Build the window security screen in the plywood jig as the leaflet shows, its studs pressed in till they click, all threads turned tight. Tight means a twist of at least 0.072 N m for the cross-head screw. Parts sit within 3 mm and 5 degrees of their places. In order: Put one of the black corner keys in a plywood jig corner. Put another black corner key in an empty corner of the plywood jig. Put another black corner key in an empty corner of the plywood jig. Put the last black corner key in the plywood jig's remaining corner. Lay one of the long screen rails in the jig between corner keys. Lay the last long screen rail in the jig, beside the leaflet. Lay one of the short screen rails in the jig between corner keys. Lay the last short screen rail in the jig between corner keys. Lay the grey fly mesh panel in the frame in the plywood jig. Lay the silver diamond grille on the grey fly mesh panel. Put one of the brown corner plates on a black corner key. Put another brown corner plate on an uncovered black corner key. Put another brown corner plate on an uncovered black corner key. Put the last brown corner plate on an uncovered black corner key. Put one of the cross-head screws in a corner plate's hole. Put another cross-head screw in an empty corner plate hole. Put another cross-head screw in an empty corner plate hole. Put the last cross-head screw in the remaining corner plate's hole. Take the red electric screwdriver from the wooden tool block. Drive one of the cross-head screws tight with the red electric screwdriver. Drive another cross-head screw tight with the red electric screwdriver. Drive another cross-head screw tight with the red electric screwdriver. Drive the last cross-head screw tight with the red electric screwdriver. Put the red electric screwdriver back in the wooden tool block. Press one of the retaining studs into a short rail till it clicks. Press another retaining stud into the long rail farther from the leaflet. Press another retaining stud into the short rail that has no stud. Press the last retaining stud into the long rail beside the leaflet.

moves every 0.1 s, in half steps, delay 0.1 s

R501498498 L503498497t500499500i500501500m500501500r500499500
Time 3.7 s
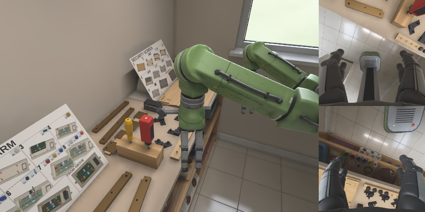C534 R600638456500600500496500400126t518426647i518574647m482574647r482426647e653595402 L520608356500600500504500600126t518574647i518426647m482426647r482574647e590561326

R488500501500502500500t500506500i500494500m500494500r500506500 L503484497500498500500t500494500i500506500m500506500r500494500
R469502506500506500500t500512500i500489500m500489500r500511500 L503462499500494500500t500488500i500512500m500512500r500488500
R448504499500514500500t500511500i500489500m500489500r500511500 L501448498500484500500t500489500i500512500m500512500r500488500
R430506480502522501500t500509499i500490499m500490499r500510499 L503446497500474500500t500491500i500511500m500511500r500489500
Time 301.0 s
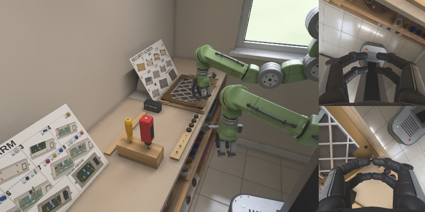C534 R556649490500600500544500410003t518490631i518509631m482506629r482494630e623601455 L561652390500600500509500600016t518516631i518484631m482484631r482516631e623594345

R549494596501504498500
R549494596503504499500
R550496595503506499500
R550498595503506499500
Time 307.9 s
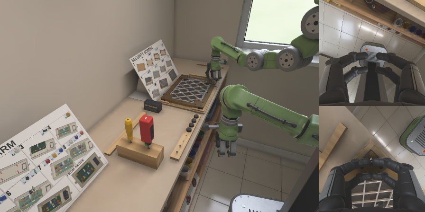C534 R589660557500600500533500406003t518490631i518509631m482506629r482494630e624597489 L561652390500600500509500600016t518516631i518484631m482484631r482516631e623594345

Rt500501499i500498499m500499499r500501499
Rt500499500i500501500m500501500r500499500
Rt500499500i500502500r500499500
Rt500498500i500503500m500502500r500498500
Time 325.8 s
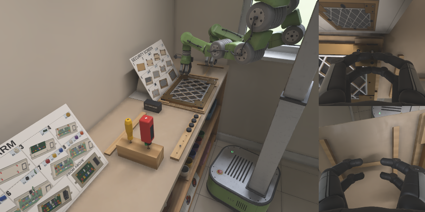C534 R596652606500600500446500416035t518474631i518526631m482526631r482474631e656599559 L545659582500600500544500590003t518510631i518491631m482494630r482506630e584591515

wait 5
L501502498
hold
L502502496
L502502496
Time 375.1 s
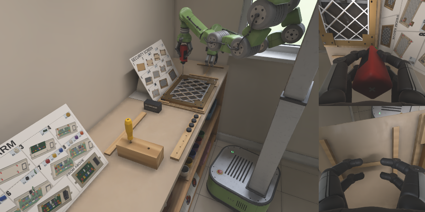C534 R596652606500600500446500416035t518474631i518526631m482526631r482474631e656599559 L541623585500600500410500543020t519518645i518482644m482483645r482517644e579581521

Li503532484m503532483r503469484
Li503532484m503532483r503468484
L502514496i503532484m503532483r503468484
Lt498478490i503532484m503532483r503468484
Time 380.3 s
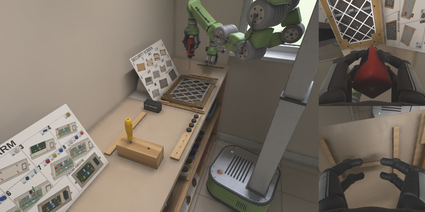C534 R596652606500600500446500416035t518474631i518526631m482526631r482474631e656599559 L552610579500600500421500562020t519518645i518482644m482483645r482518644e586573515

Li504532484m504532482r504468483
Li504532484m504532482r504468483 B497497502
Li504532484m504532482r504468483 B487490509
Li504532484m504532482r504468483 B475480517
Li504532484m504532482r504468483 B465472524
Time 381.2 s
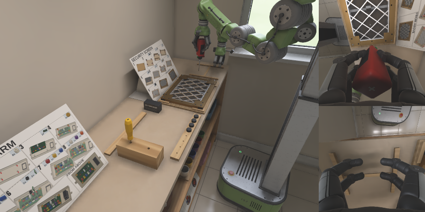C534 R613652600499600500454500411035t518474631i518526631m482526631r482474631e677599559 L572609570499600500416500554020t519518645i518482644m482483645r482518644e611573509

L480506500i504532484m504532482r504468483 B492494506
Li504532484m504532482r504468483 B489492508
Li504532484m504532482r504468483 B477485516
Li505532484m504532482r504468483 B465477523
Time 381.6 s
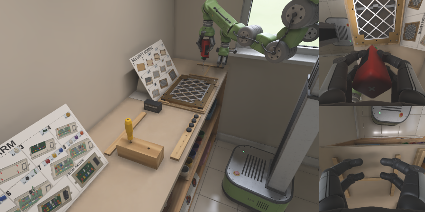C534 R613653599501600500457501410035t518474631i518526631m482526631r482474631e682599560 L572611568501600499414501552020t519518645i518482644m482483645r482518644e618573507

Li505532484m505532482r504468483 B458473525
Li505532484m505532482r504468483 B458473524
Li505532484m505532482r504468483 B466477520
Li505532484m505532482r505468483 B480486513
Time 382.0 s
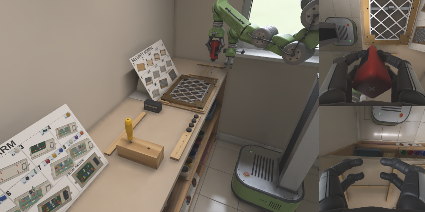C534 R631651594499600500463500407035t518474631i518526631m482526631r482474631e699599560 L593608560499600500411499546020t519518645i518482644m482483645r482518644e638573503

Li505532484m505532482r505468483
Li505532484m505532482r505468483
Li505532483m505532482r505468482
Li505532483m505532482r505468482
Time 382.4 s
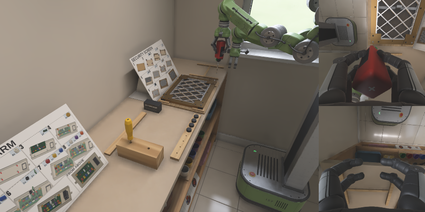C534 R629653594500600500465500406035t518474631i518526631m482526631r482474631e699599560 L592611559501600499410501544020t519518645i518482644m482483645r482518644e639573503

Li505532484m505532482r505468483
Li505532484m505532482r505468483
Li505532484m505532482r505468483
Li505532483m505532482r505468482
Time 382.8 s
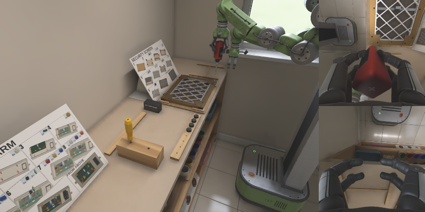C534 R632652594499600500465500406035t518474631i518526631m482526631r482474631e700599560 L595609559500600500410500544020t519518645i518482644m482483645r482518644e640573503

Li505532483m505532482r505468482
Li505532483m505532482r505468482
L500502496i505532484m505532482r505468483
L502512495i505532484m505532482r505468483
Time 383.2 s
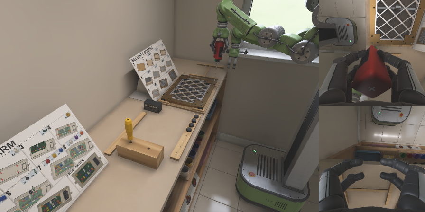C534 R630653594500600500465500406035t518474631i518526631m482526631r482474631e700599560 L592610559500600499410501544020t519518645i518482644m482483645r482518644e640573503

L502522496i505532483m505532482r505468482e496514498
L499524497i505532483m505532482r505468482e499510497
L498520499i505532483m505532482r505468482e499506497
L498510499i505532484m505532482r505468483e499504497
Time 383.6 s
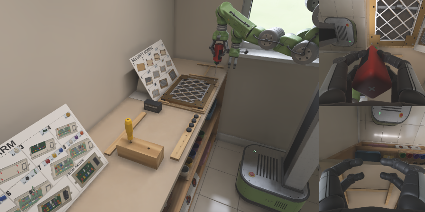C534 R631652594500600500465500406035t518474631i518526631m482526631r482474631e700599560 L592615559500600499410500544020t519518645i518482644m482483645r482518644e640575503

Li505532484m505532482r505468483e498502499
Li505532483m505532482r505468482
Li505532483m505532482r505468482
Lt497479490i505532483m505532482r505468482
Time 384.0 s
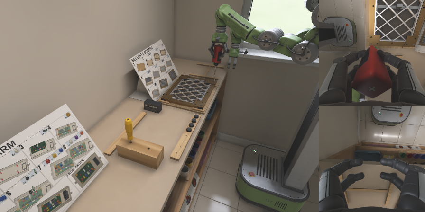C534 R630653594500600500465500406035t518474631i518526631m482526631r482474631e700599560 L592616559500600500410500544020t519518645i518482644m482483645r482518644e640576503

L503496497i505532483m505532482r505468482
Li505532484m505532482r505468483
Li505532484m505532482r505468483
Li505532484m505532482r505468483
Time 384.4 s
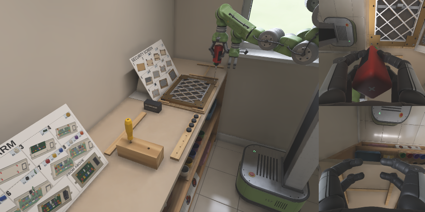C534 R630652594500600500465500406035t518474631i518526631m482526631r482474631e700599560 L592616559500600500410500544021t519518645i518482644m482483645r482518644e640576503

Li505532484m505532482r505468483
Li505532484m505532482r505468483
Li505532484m505532482r505468483
Li505532484m505532482r505468483
Li505532483m505532482r505468482
L503502497i505532483m505532482r505468482
L507512499i505532484m505532482r505468483
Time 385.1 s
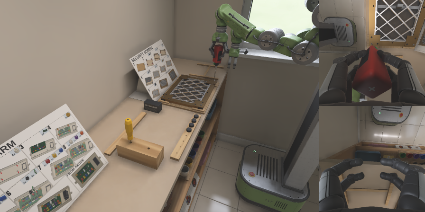C534 R630652594500600500465500406035t518474631i518526631m482526631r482474631e700599560 L592617559500600500410500544021t519518645i518482644m482483645r482518644e640576502

L509518500i505532484m505532482r505468483
L507514499502500501500i505532484m505532482r505468483
L503508497i505532484m505532482r505468482
L503506497i505532484m505532482r505468482
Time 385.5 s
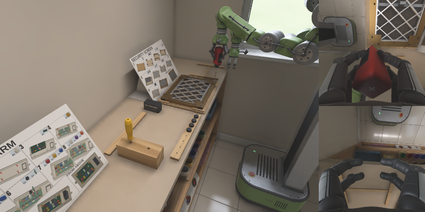C534 R630652594500600500465500406035t518474631i518526631m482526631r482474631e700599560 L593620559500600500410500544021t519518645i518482644m482483645r482518644e641579502

L501504498i505532484m505532482r505468483
L501504498i505532484m505532482r505468483
L501502498i505532484m505532482r505468482
L503506497i505532484m505532482r505468482
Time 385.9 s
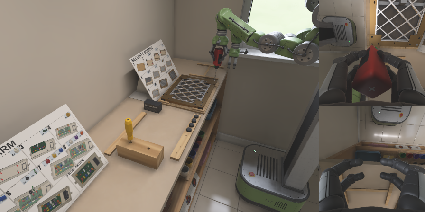C534 R630652594500600500465500406035t518474631i518526631m482526631r482474631e700599560 L593621559500600500410500544021t519518645i518482644m482483645r482518644e641580502

L503510497i505532484m505532482r505468482
L502512496i505532484m505532482r505468482
L502516496i505532484m505532482r505468483
Li505532484m505532482r505468483
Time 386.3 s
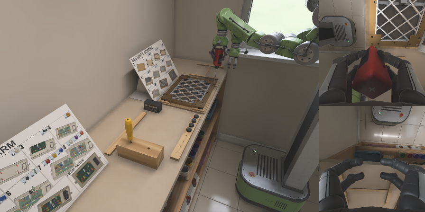C534 R631652594500600500465500406035t518474631i518526631m482526631r482474631e700599560 L593622559499600501410499544021t519518645i518482644m482483645r482518644e641580502

L502518496i505532484m505532482r505468483
Li505532484m505532482r505468483
Li505532484m505532482r505468482
Li505532484m505532482r505468482
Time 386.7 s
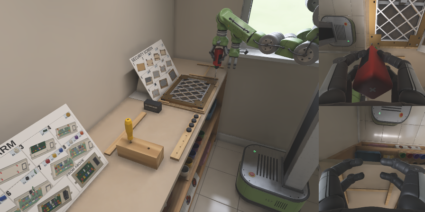C534 R631652594500600500465500406035t518474631i518526631m482526631r482474631e700599560 L593622559499600501410499544021t519518645i518482644m482483645r482518644e641580502

Li505532484m505532482r505468482
Li505532484m505532482r505468483
Li505532484m505532482r505468483
L502516496i505532484m505532482r505468482
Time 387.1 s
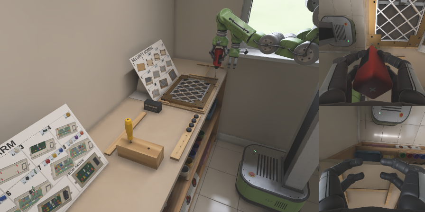C534 R631652594500600500465500406035t518474631i518526631m482526631r482474631e700599560 L593622559499600501410499544021t519518645i518482644m482483645r482518644e641581502

Li505532484m505532482r505468482
Li505532484m505532482r505468482
Li505532484m505532482r505468482
Li505532484m505532482r505468482
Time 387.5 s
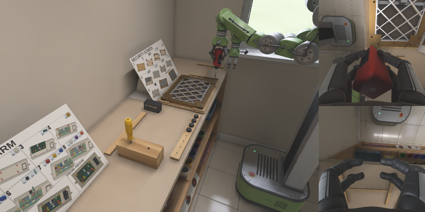C534 R631652594500600500465500406035t518474631i518526631m482526631r482474631e700599560 L593622559500600501410499544021t519518645i518482644m482483645r482518644e641581502

Li505532484m505532482r504468482
Li505532484m505532482r504468482
Li505532484m505532482r504468482
L502514495i505532484m505532482r504468482
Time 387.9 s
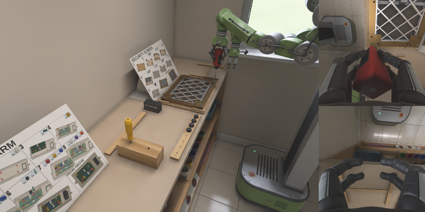C534 R631652594500600500465500406035t518474631i518526631m482526631r482474631e700599560 L593622559500600500410499544021t519518645i518482644m482483645r482518644e641581502

Li505532484m504532482r504468482
L503514497i505532484m504532482r504468482
Li505532484m504532482r504468482
L502514496i505532484m504532482r504468482
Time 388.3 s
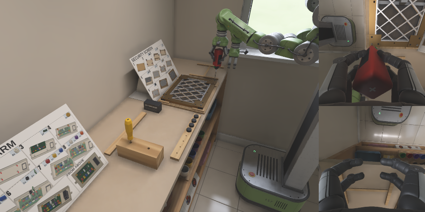C534 R631652594500600500465500406035t518474631i518526631m482526631r482474631e700599560 L593623560500600501410499544021t519518645i518482644m482483645r482518644e641581502

Li504532484m504532482r504468482
Li504532484m504532482r504468482
Li504532484m504532482r504468482
Li504532484m504532482r504468482
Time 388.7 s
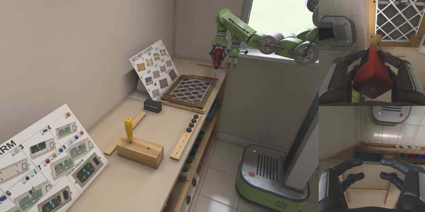C534 R631652594500600500465500406035t518474631i518526631m482526631r482474631e700599560 L593623559500600500410499544021t519518645i518482644m482483645r482518644e641581502

Lt500477489m500532483r500469484
hold
L503514497
hold
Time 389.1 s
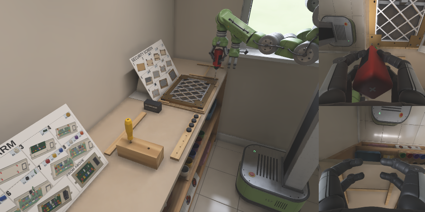C534 R631652594500600500465500406035t518474631i518526631m482526631r482474631e700599560 L593623559500600500410499544020t520518645i518482644m482484645r482518644e641581502

hold
L502514496
hold
hold
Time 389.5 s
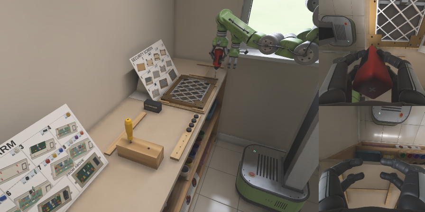C534 R631652594500600500465500406035t518474631i518526631m482526631r482474631e700599560 L593623559500600501410499543020t520517645i518481644m482484645r482518644e641581502

hold
hold
hold
Lt496480490i501534483m501530483r501468483
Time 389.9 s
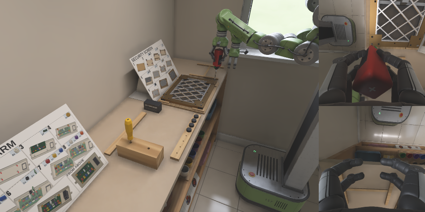C534 R631652594500600500465500406035t518474631i518526631m482526631r482474631e700599560 L593623559500600501409499542020t521517645i518481644m482485645r482518644e641581502

L502514496
hold
hold
L502514496498490499500
L502514496498476499500i501533483m501531483r501468483
